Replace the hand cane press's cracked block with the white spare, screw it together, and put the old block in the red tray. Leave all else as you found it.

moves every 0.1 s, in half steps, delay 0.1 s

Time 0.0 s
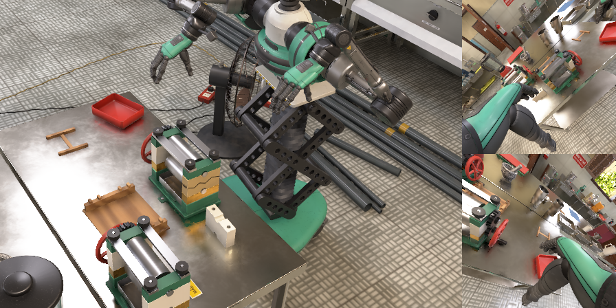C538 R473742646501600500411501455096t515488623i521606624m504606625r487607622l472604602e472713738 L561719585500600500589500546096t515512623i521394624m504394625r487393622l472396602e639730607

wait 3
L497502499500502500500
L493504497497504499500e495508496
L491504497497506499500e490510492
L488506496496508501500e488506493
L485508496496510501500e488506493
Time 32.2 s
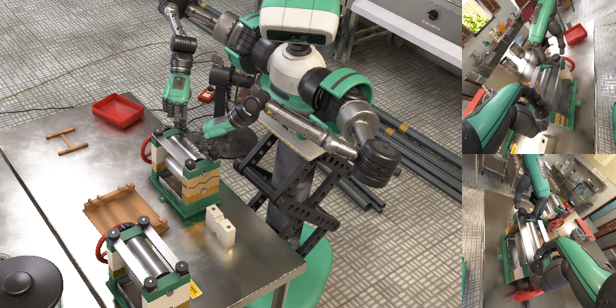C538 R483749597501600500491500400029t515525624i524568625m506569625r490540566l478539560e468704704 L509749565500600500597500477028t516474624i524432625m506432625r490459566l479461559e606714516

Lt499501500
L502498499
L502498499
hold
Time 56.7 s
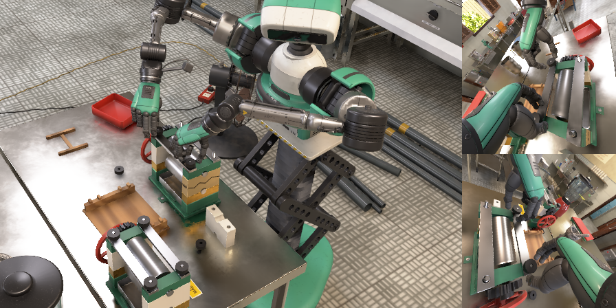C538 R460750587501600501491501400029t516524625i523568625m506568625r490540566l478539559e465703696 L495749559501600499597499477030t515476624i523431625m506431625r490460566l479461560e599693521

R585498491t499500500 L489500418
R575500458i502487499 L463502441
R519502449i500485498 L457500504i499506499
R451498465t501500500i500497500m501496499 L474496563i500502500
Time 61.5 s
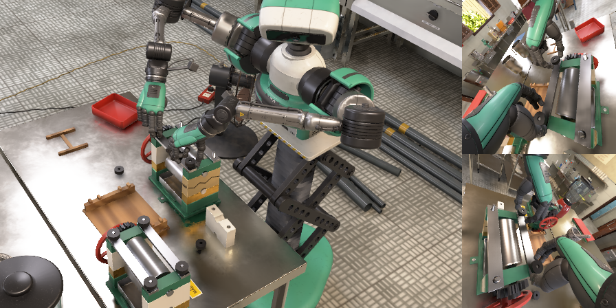C538 R467749585501600501491501400028t514525624i524569625m506569625r490540566l478539559e465702693 L494749559501600500597499477032t513478625i523432626m506432626r490460566l479461560e597691522

Rt501500500 L507502423t501498500e526526488
Ri500499500 L466504417e481518493
L450506464t499501500i499504499m498512497e455496504
Ri500498500 L456502534i499505499m499504499e448480513
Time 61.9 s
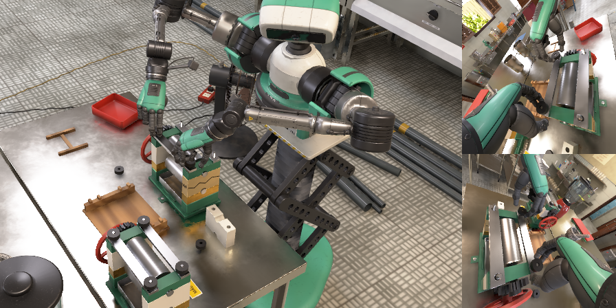C538 R466750585501600501491501400029t515525624i524569625m506569626r490540566l478539559e465702694 L491749547501600500597499477029t516475625i524430626m506431625r490460566l479461560e596694521

L493496577m500501500e477474513
L535494578m500499501e517478508
L553496530t509491500
Ri500501500 L547502462
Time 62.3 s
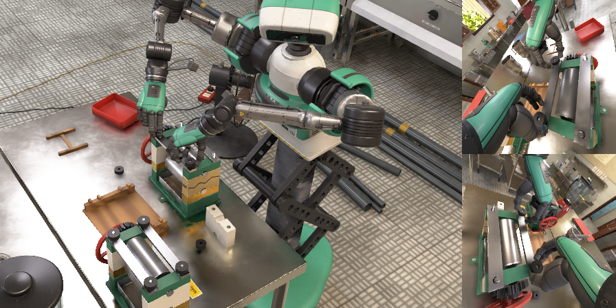C538 R467749586501600500491501400028t515525624i524568625m506569626r490540566l478539559e465702693 L495749559501600499597499477030t515477624i524431625m506432625r490460566l479461560e597690523

L509502422t501498500
L469504420
L451506470t499501500m500511497e455494504
Ri500499500 L457502536i499505499m500503499e447476514
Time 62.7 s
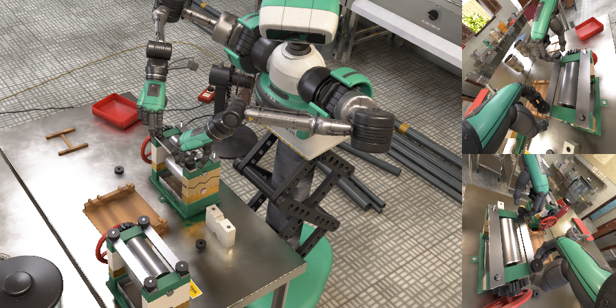C538 R466749585501600501491501400029t515525624i524569625m506569626r490540566l478539559e465702694 L492749547501600500597499477030t516475624i524430625m506431626r490460566l479461560e596694521

L488496551i500501500m501500500e481478510
L524498525m500499500e517496501
L532498505t507493499m500499500
Lt506493499
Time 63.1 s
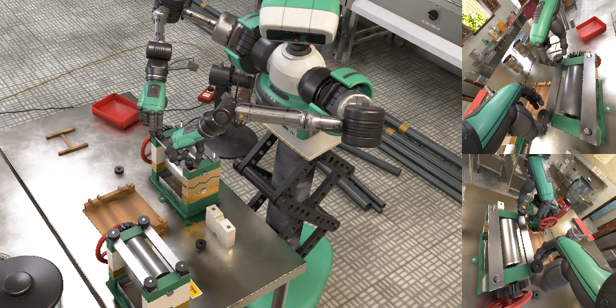C538 R467749585501600501491501400029t515525624i524569625m506569625r490540566l478539559e465702693 L492749553501600500597499477032t513479625i524432625m506432625r490460566l479461560e597692522

Lt502498500
Lt500500501
Lt499501500
hold
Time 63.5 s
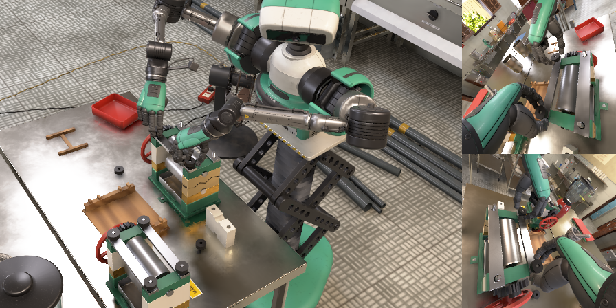C538 R466749585501600501491501400029t515525624i524569625m506569625r490540566l478539559e465702694 L493749553501600500597499477029t516475625i524432625m506431625r490460566l479461560e597692522

Lt499500500
R502500499 L503500501
hold
hold
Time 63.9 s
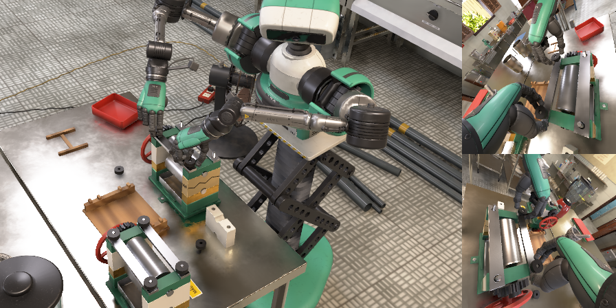C538 R467749585501600501491501400029t515525624i524569625m506569625r490540566l478539559e465702693 L493749553501600500597499477029t515475624i524432625m506431625r490460566l479461560e597692522

hold
R500498500t500504500i500496500m500495500 L502498499t500495500i500504500m500504500
Rt500506499i499497500m500496499 Lt500493498i500503499m500503499
R500498500500498500500t502523493i498489497m499489496r500500498l501500498 L502498499500498500500t502476493i499511497m499511496r500499498l500500498
R501498502500496500500t504535485i498483494m499483492r500500497 L500498500500496500500t504463484i497518494m499517492r500500497
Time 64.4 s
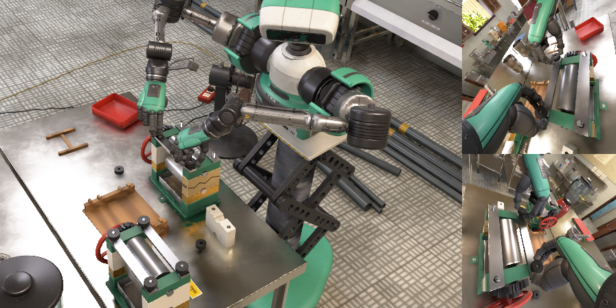C538 R467749585501600501492501400023t515528624i524567625m506566625r490540566l478539559e465702693 L493749553501600500597499477024t515472624i524434625m506433625r490460566l479461560e597692522

R501498502500492500500t504534484i498482493m499483492r500500497l501501497 L500498500500490500500t505459479i497522492m499521490r500500497l501500497
R500498500500480500500t504533486i498482494r500500497 L500498500500480500500t505461480i497521492r500500497
R499498498500454500500t504531487m500484493r500500497l501500498 L500498500500452500500t504463481m499520491r500500497l501499498
R497498499500426500500t503527490i498484495m500486495r500500497l500500498 L498498501500424500500t503468486i497518494m500518493r500500497l500500498
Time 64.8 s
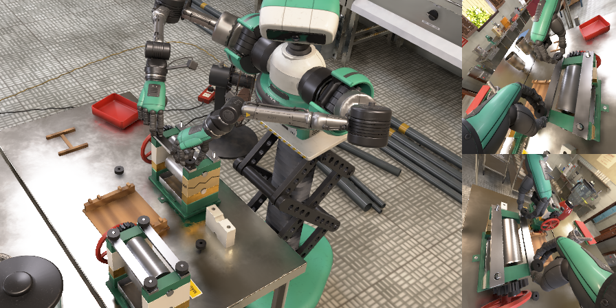C538 R467749585500600501508501400020t515530624i524566625m506565625r490540561l479540556e464704692 L493749553501600500600499494020t516469624i524435625m505434624r490460562l479460556e597689523

R497500499500410500500t503525491i498486496m500488495r500500497l500500498e487526458 L498498501500406500500t502473489i498515496m500514495r500500497l500500498e470448532
R497500499500402500500t503522492i498488497m499489496l500500498 L498498501500398500500t501477491i498512496m500512495l500500498
R499500498500400500500t502519494i498490497m500490496r500501497l500501498 L498498501500396500500t501482494i498510497m500510496r500499497l500499498
R499500498500400500500t502516495m500491497l500501498e494516415 L498498501497396499500t500487496i498507498m500508497l500499498e420450557
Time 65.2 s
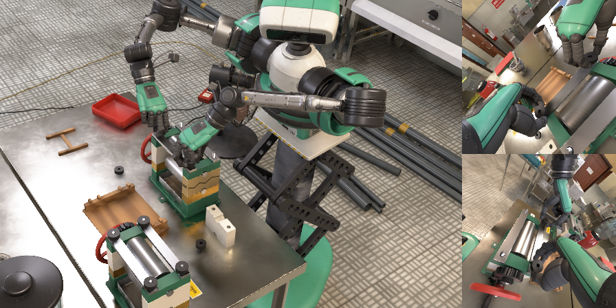C538 R466749585500600501561501421020t515530624i525566625m506565625r490540559l479540553e462709681 L493749553501600500586499552021t516470624i524435625m506434625r490460559l479460554e589678531

R499498498500400500500t502515496i498490497m500492497 L498498501497396499500t500488496i499507498l500499498
R499498498500400500500i498491497r499501499l500501499e509502401 L498498501500398500500t500486496r499499499e417470562
R501500497500400500500 L500496500500428500500t501481494i499509497m500509496l500499499
R501500497501402502500t502517495r500502499 L500492500500468500500t502476492i498512497m500512496r499499499
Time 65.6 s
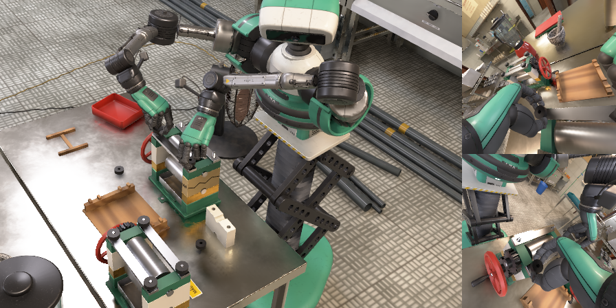C538 R466749585501600501598499480021t515529624i524566625m506565625r490542556l478541551e463710662 L493749553501600500531500595022t515471624i524435625m506434625r490459557l478459552e574672542

R501496497501432502500t502518494i499490497 Lt503474491i498512496m500513495r500498499
R500492500501468502500t502519493m500491496
R498492501t502521493i498489497m500490496 Lt502476491m499512495
Rt502522492i498487496m499489496 Lt502478493i498510497
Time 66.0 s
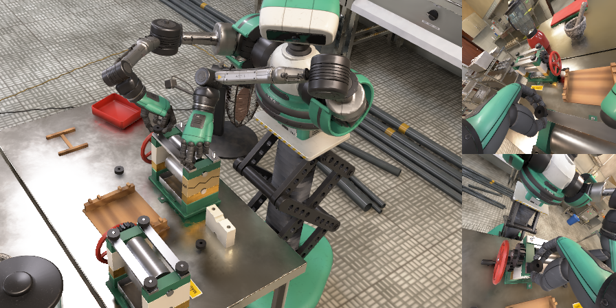C538 R466747585500600501598499520021t515530624i524566625m507565625r490543556l478542551e465711653 L493748553501600500525500597021t515470624i524436625m506434625r490457556l478458551e573672543

Rt502524491i498486496 Lt502479493m500511496
Li499509497m500510496
Rt502522492i498487496 L503498501t502481494
R501484502t502520493i498488496m500490496e502488499 L516494495500508500500t502482494i499508497m500509496
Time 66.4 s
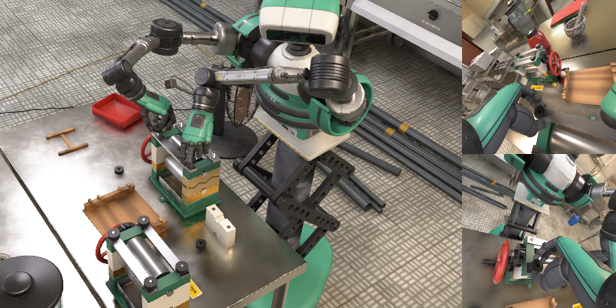C538 R466747585500600501598500520020t515530624i524566625m506565625r490543556l478542551e465710653 L493748553501600500525500597021t515471624i524436625m506434625r490457556l478458551e573672543

R501464502t502518494m500491496e505478497 L533488488500520500500i498508498m500509497e548506468
R500444500500502500500t502517495i498489497m500491497e507472493 L560484475499534498500t500483495m500508497e586524441
R499432498500504500500t502517495i498490497m500492497e511470488 L585482465499544498500t497483495e618552422
R471442493500518500500t502517495 L595482459500554500500t499484495e646572423
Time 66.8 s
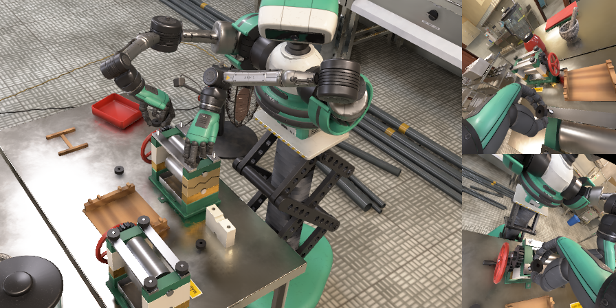C538 R465740585501600501598499519021t515529624i524566625m506565625r490543556l478542551e467705652 L501746550502600499541500591021t516471624i524435625m506434625r490457556l478458551e589676532

R433462489501538502500t502516495m500493497 L599488458502558499500i499508498e661596435
R405492491500552500500 L599494461502560499500e667618455
R396514492500560500500i499491498m500493498 L599502461500560500500e663642478
R406542492500564500500 L598514459500560500500
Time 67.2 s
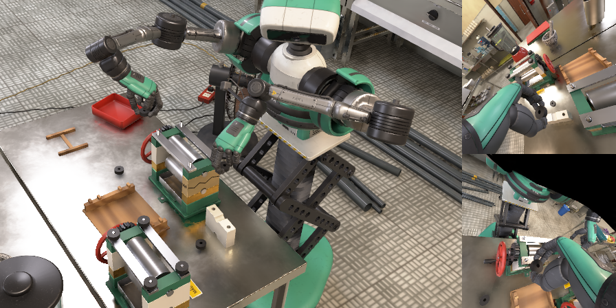C538 R452734583501600501600499492021t515529624i524566625m506565625r490543556l478542551e469704648 L521743541501600499574500567021t515471624i524435625m506434625r490457556l478458551e622700522

R425566492499564503500 L598528459500562500500
R439584495499562503500 L591548464500564500500
R449594495499560503500 L582566468500562500500
R453600495498560501500e475538557 L566582473500554500500
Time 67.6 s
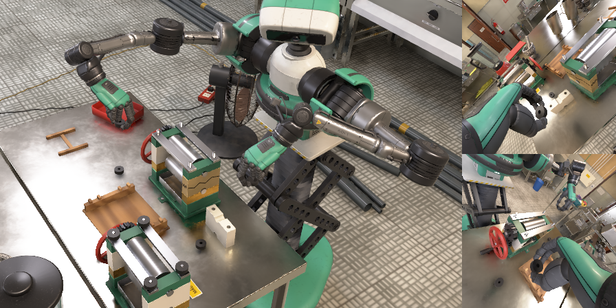C538 R437747582501600501586500450021t515529624i524566625m506565625r490543556l478542551e465712654 L539750533500600499596501529021t515471624i524435625m506434625r490457556l478458551e646729532

R456602495498560501500 L552590477499546498500
R456602495498560501500 L533592488499530498500
R456602495498558501500 L516590495
R456600495498558501500 L504590499
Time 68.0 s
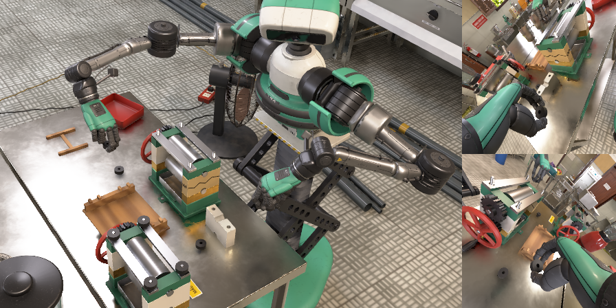C538 R427770581501600501554501416021t515529624i524566625m506565625r490543556l478542551e462720663 L548770529500600499600500502021t515471624i524435625m506434625r490457556l478458551e654738542

R459600496498556501500e496532527 L502588499499500498500e511476505
R471592495498542501500 L502584499e508466497
R484580498498524501500 L502574499e501462490
R496564501 L503558501t502484495e495470489
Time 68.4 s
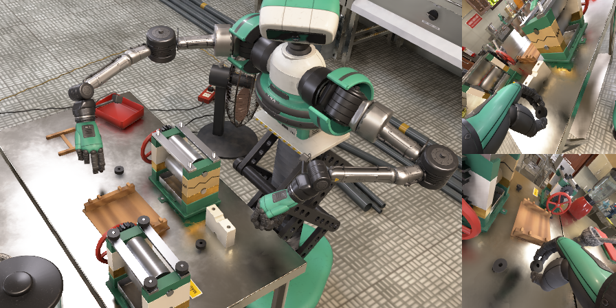C538 R420787580501600501528501404021t515529624i524566625m506565625r490543556l478542551e462726666 L548785529500600500600500502021t515471624i524435625m506434625r490457556l478458551e656732542

R499542498 L502540499
R500522500 L502524499
R500508500 L500508500
Rt502515496i498490497
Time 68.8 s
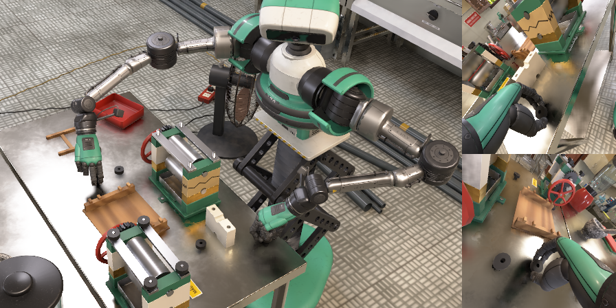C538 R420795580500600501527501404021t515529624i524566625m506565625r490543556l478542551e462729665 L548793529500600500600500502021t515471624i524435625m506434625r490457556l478458551e655730541

hold
hold
hold
Rt501510498i499494499m500496499 Lt501490498i499505499m500504499
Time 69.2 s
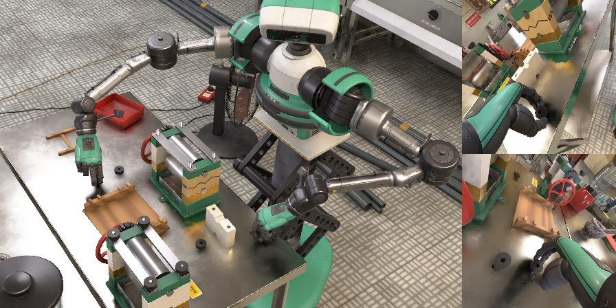C538 R420795580500600501527501404021t515529624i524566625m506564625r490543556l478542551e462729665 L548793529500600500600500502021t515471624i524435625m506434625r490457556l478458551e655730541

Rt500502500i500499500m500499500 Lt500498500i500501500m500501500
Rt500499500i500501500m500501500 Lt500501500i500499500m500499500
Rt500499500i500502500m500502500 Lt500501500i500498500m500499500
Rt500499500i500502500m500502500 Lt500502500i500498500m500498500
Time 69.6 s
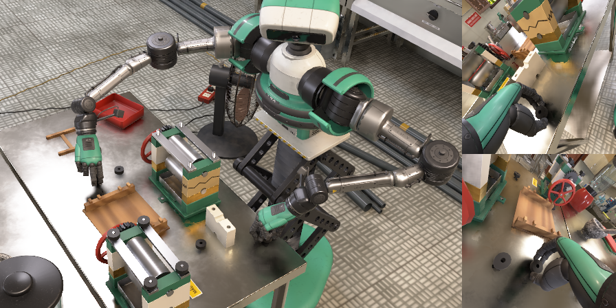C538 R420795580500600501527501404024t515527624i524567625m506566626r490543556l478542551e462729665 L548793529500600500600500502025t515473624i524434626m506433625r490457556l478458551e655730541

Rt500498500i500503500m500503500 Lt500502500i500497500m500497500
Rt500496500i500504500m500505500r500498502l500499502 Lt500505500i500496500m500495500r500502502l500501502
Rt500496500i500503500r500499504l501498503 Lt500504500m500497500r500501504
Rr500497504l501498505 Lr500502507l501502505
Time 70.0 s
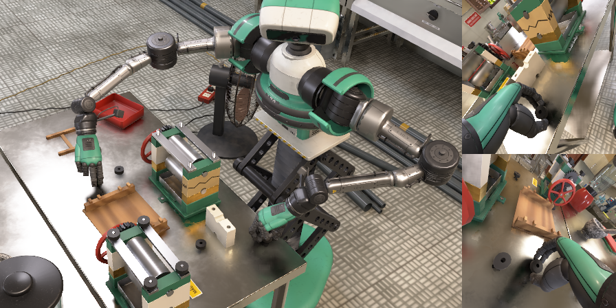C538 R420795580500600501527501404031t515524624i524571626m506570626r490542557l478541552e462729665 L548793529500600500600500502032t515477624i524430626m506429625r490458557l478459552e655730541

Rr500499505l500500504 Li499499500l500501504
R501496502t500499500l500500502 L500492500r500500503l500500503
R501486502m501500500r500500504l500500502 L500478500r500500502l500500502
R500476500r500500502 L500462500r500500502
